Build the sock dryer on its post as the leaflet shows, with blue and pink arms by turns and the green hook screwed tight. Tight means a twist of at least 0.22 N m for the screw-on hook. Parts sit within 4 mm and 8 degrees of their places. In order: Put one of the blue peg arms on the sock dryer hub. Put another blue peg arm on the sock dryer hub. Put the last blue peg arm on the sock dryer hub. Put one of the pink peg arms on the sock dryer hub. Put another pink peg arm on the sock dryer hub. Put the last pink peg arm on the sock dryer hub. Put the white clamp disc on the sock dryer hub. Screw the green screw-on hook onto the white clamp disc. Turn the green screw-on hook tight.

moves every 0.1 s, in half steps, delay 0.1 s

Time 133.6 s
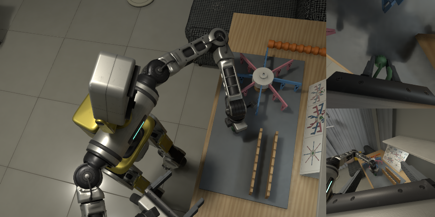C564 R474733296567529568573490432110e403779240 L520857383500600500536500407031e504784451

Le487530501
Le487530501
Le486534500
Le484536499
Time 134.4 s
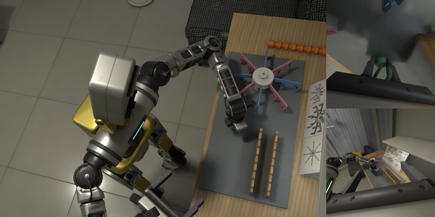C564 R474733296567529568573490432110e403779240 L520857383500600500536500407031e498798451

L500434500
L500414500
L500404500
L504404508502492501500
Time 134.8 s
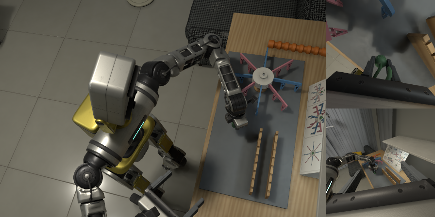C564 R474733296567529568573490432110e403779240 L520843383500600499536499407031e500794452

L514410519502478501500
L522428532500462500500e502454518
L530454542500448500500e491452530
L532476546500442500500
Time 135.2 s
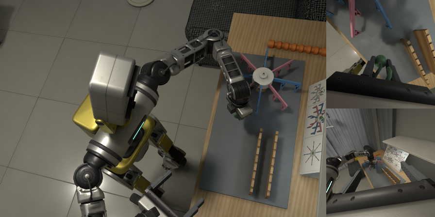C564 R474733296567529568573490432110e403779240 L523824387500600500550500414031e502786454

L533488547500442500500
L533494547500442500500
L532498549500442500500
L533498547500442500500
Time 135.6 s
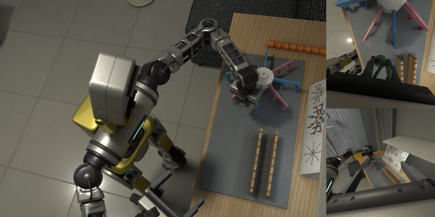C564 R474733296567529568573490432110e403778240 L530820397500600500583500444031e498779460

L533498547500442500500
L533498547500442500500
L532498549500442500500
L533498547501442498500
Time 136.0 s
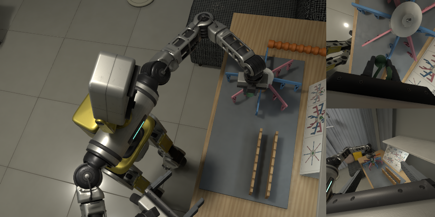C564 R474733296567529568573490432110e403778240 L537820408500600500599500486031e494774465

L533498547501442498500
L533498547500442500500
L532498549500442500500
L532502546500444500500
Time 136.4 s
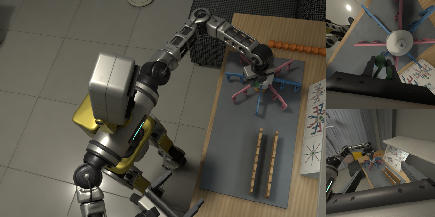C564 R474733296567529568573490432110e403778240 L545819418500600500595500531031e491771467

L532504546500444500500
L527504538501454498500
L516502523501474498500
L506502509500488500500
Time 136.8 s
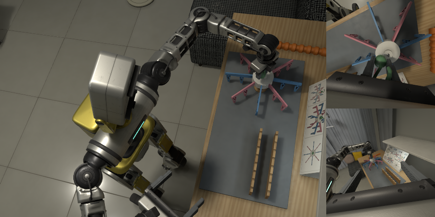C564 R474733296567529568573490432110e403778240 L551820428500600500575500566031e491770467

L504502505500492500500
L504502505500492500500
L505502506500492500500
L506502502500494500500
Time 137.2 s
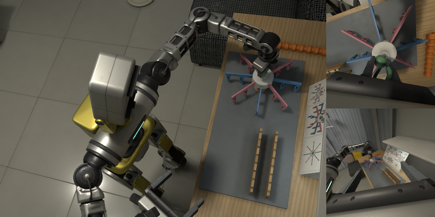C564 R474733296567529568573490432110e403778240 L552820430500600500569500572031e491770467

L510498492501498498500e508536488
L509498497501496498500e508566484
L500510514499488502500e496574488
L498514521499488502500e495556489
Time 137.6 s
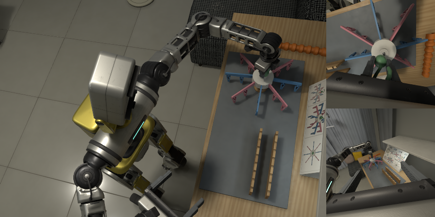C564 R474734296567529568573490432110e403779240 L554820429501600500567499574031e492778465

L501514513502490501500e498540489
L502508504e501524491
L502504501
L500502500
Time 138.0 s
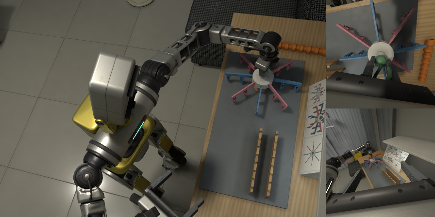C564 R474734296567529568573490432110e403779240 L554823432500600500561500579031e492787463

hold
hold
hold
L500504500
L500508500
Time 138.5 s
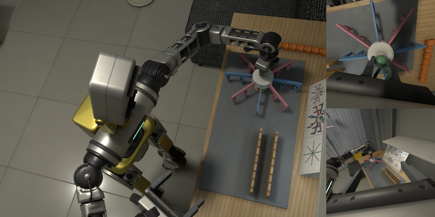C564 R474733296567529568573490432110e403779240 L554824432500600500561500579031e492787463

L498508499
L500506500
L500506500
L500508500
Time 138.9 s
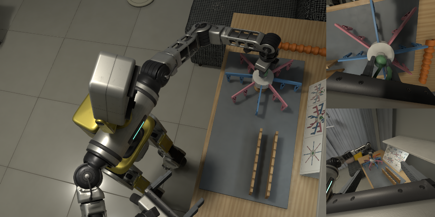C564 R474733296567529568573490432110e403779240 L554825432500600500561500579031e491788463

L500506500
L500506500
L500506500
L500504500
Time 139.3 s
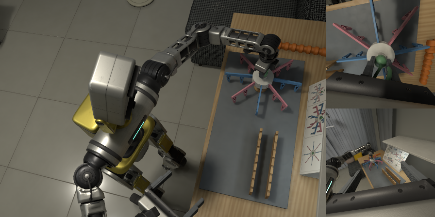C564 R474733296567529568573490432110e403779240 L554827432500600501561500579031e491788463

L500502500
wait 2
L500502500500546500500
L500502500500592500500
L500502500500608500500
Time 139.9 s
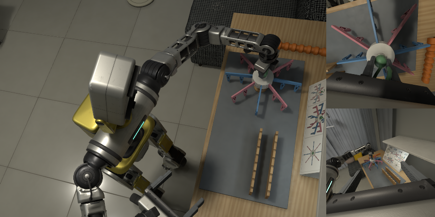C564 R474733296567529568573490432110e403779240 L554827433500600500572500570031e491787464

L500502500500610500500
L500502500500610500500
L500502500500608500500e502492501
L501502498500608500500
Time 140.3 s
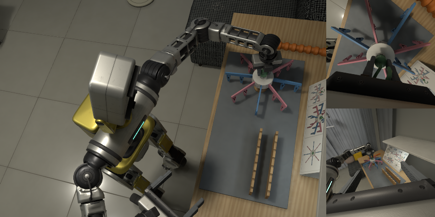C564 R474733296567529568573490432110e403779240 L554827433500600500600500494031e490783465

L501502498500610500500
L500502500500610500500
L500502500500610500500
L501502498500610500500
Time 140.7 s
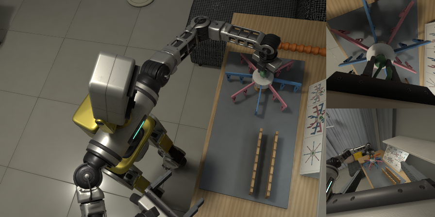C564 R474733296567529568573490432110e403779240 L554827433500600500563500422031e491781466

L501502498501608498500
L501502498501608498500
L501502498500610500500
L501502498500610500500e501502498
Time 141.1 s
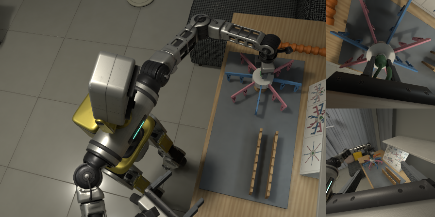C564 R474733296567529568573490432110e403779240 L554827432500600500485500401031e491779466

L501502498500610500500
L501502498500610500500
L501502498498608499500
L501502498498608499500
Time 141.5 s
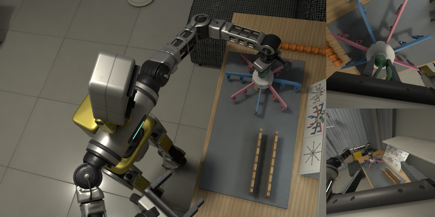C564 R474733296567529568573490432110e403778240 L554827432500600500417500445031e491779466

L501502498500610500500
L501502498500610500500
L501502498498610499500
L501502498498610499500
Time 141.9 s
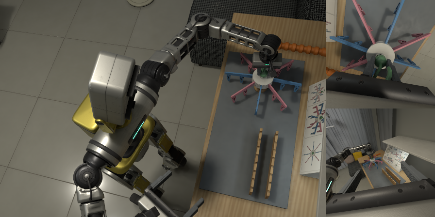C564 R474733296567529568573490432110e403778240 L554827432499600500403499524031e491777466

L501502498500610500500
L501502498498610499500e500504500
L501502498498608499500
L499502497500608500500
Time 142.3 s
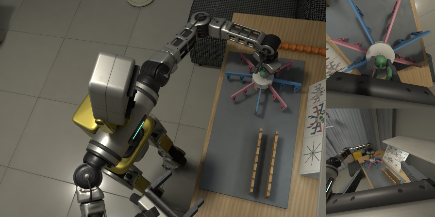C564 R474733296567529568573490432110e403778240 L554827432500600500453500588031e491777467

L501502498500604500500
L500502500498572499500
L500502500498534499527
L501502498500512500500
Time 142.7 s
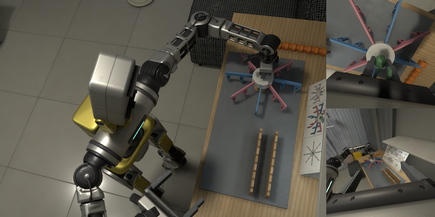C564 R474733296567529568573490432110e403778240 L554827433500600500522500598031e491776467

L501502498500504500500
hold
L499500502500492500500
L500500500500454500500
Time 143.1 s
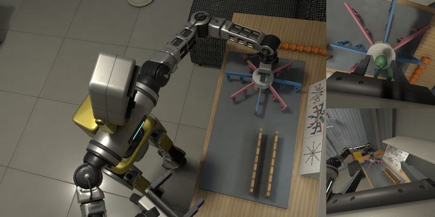C564 R474733296567529568573490432110e403779240 L554828432500600500528500596058e491776467

L500500500500412500500
L500500500500394500500
L502498501500392500500
L502498501498392499500
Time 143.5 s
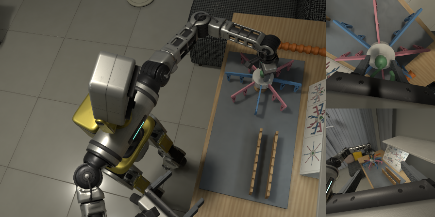C564 R474733296567529568573490432110e403779240 L554828432500600500464500593058e491776467

L500500500498392499500
L498500499500392500500
L500500500500392500500
L500500500500392500500e502510497
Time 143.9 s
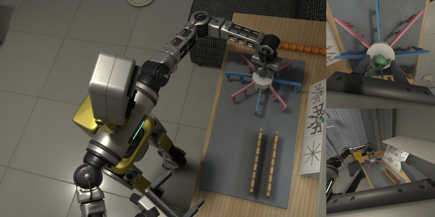C564 R474733296567529568573490432110e403779240 L554828432500600500411500546058e491776467

L500500500500392500500
L500500500498392499500
L500500500498392499500
L500500500500392500500
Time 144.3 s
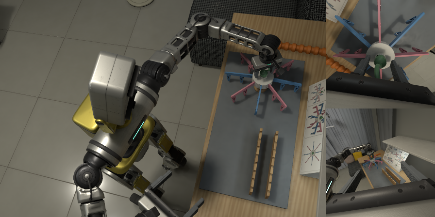C564 R474733296567529568573490432110e403778240 L554828432500600500406500466058e491777467

L501500498499392502500
L501500498500392500500
L500500500500392500500e498510499
L499500502500392500500
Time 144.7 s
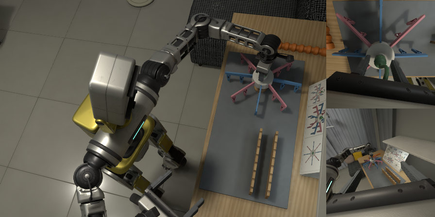C564 R474733296567529568573490432110e403778240 L554828432500600500462500408058e491778466

L500500500500392500500
L500500500500392500500
L500500500500392500500
L500500500500392500500e499512497
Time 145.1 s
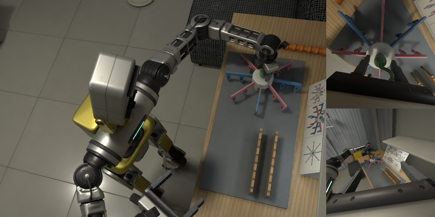C564 R474733296567529568573490432110e403778240 L554827432500600500542500409058e491780466

L500500500500392500500
L500500500500392500500
L500500500500392500500
L500500500500392500500e501516496
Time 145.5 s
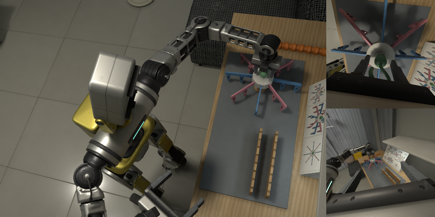C564 R474733296567529568573490432110e403778240 L554827432500600500595500469058e491782465

L500500500500392500500
L500500500500392500500
L500500500500400500500
L500500500500438500500
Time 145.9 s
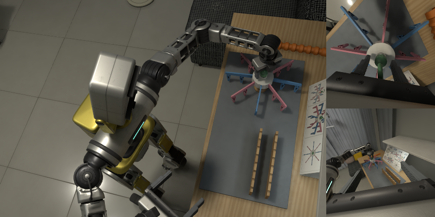C564 R474733296567529568573490432110e403779240 L554827432500600500587500549058e491785465

L500500500500478500500
hold
L500500500500500500460
L500500500500502500460
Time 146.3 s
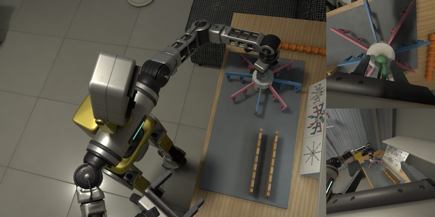C564 R474733296567529568573490432110e403779240 L554827432500600500570500572058e491786464

L500500500500502500460
L500500500500500500490
L500500500500500500490
L500500500500500500490
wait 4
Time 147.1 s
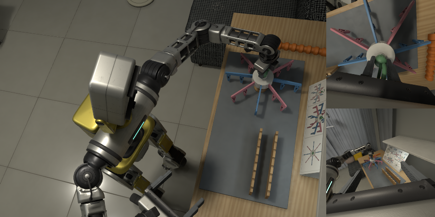C564 R474733296567529568573490432110e403779240 L554827432500600500570500571031e491786464

L500500500500546500500
L500502500500592500500e502492501
L500502500500606500500
L500502500500606500500
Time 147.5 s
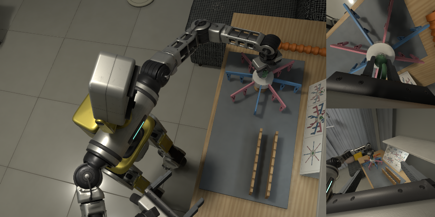C564 R474733296567529568573490432110e403778240 L554827432500600500594500534031e491785465

L500502500500606500500
L500502500500608500500
L500502500500608500500
L500502500500606500500
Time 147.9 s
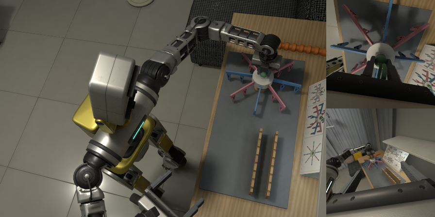C564 R474733296567529568573490432110e403779240 L554827432500600500589500455031e491781466

L500502500500606500500e500500500
L501502498500608500500
L501502498500608500500
L501502498500608500500
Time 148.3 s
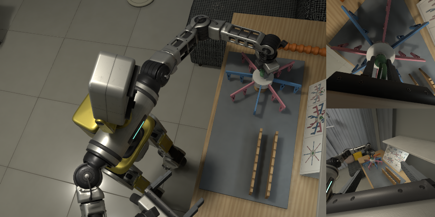C564 R474733296567529568573490432110e403778240 L554827432500600500528500404031e491780466

L501502498500608500500
L501502498500606500500
L501502498498606499500
L501502498498608499500
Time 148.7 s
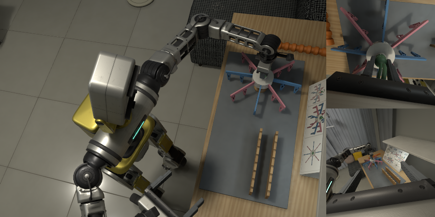C564 R474733296567529568573490432110e403778240 L554827433500600500450500414031e491779466

L501502498500608500500
L501502498500608500500
L501502498498608499500
L501502498498608499500
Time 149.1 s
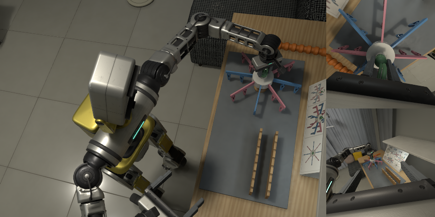C564 R474733296567529568573490432110e403778240 L554828433500600500402500478031e491777466

L501502498500608500500
L501502498500606500500
L499502497500606500500
L499502497500608500500e501506498
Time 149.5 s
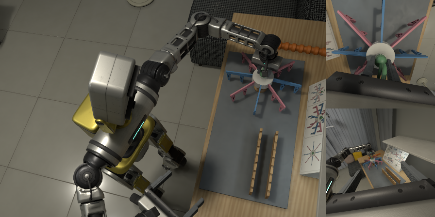C564 R474733296567529568573490432110e403778240 L554828433500600500417500556031e491776467

L499502497500608500500
L501502498499608502500
L501502498499608502500
L498502499498600499500
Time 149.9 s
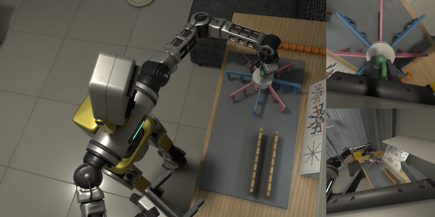C564 R474733296567529568573490432110e403778240 L554828433500600500485500599031e491777466

L498502499498570499500
L499502497500536500527
hold
L500500500500502500500
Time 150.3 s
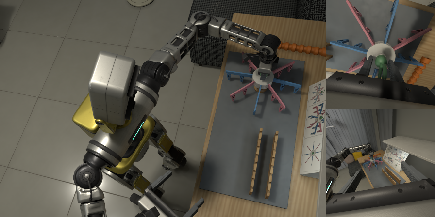C564 R474733296567529568573490432110e403778240 L554828432500600500529500596056e491776467

hold
L502498501500492500500
L502500501500454500500
L500500500500414500500
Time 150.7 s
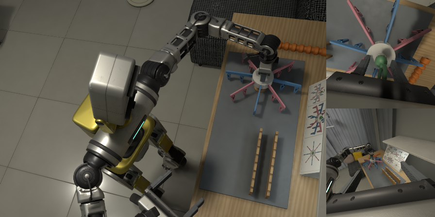C564 R474733296567529568573490432110e403778240 L554828432500600500522500597058e491776467

L500500500500396500500
L500500500500392500500
L500500500498392499500
L500500500498392499500
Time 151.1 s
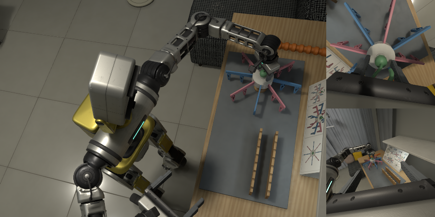C564 R474733296567529568573490432110e403778240 L554828432500600500447500585058e491776467

L500500500500392500500
L500500500499392502500e502510497
L500500500500392500500
L500502500500392500500
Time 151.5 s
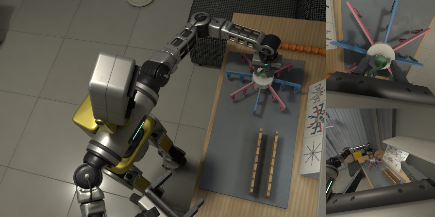C564 R474733296567529568573490432110e403778240 L554828432500600500402500518058e491777467

L500500500498392499500
L500500500498392499500
L500500500500392500500e502510497
L500500500500392500500
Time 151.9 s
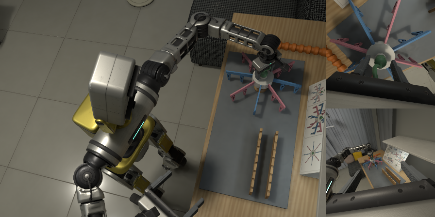C564 R474733296567529568573490432110e403778240 L554828432500600500420500440058e491777467

L500500500500392500500
L500498500500392500500
L500500500500392500500
L500500500500392500500e499512497
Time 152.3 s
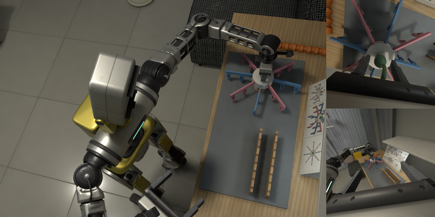C564 R474733296567529568573490432110e403778240 L554828432500600500490500401058e491779466

L500500500500392500500
L500502500500392500500
L500500500500392500500
L500500500500392500500
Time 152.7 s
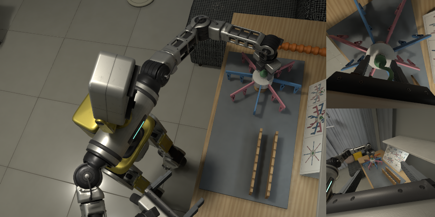C564 R474733296567529568573490432110e403778240 L554828432500600500566500425058e491781466

L500500500498392499500
L500500500498392499500e499514497
L500500500499392502500
L500500500499392502500
